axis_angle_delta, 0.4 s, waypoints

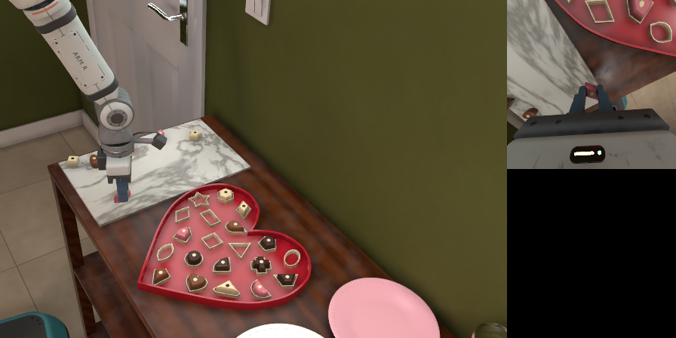R 442 -34 849, 0 0 -100, -28 -96 0, 21. Base. Camera 270 -938 1657, 38 68 -63, 90 -43 8

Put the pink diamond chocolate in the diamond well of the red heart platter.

position: 9.6 -5.0 -0.6; rotation: -0.01 0.01 1.00 19.2; gripper: 1.9
base: 0.0 0.0 0.0
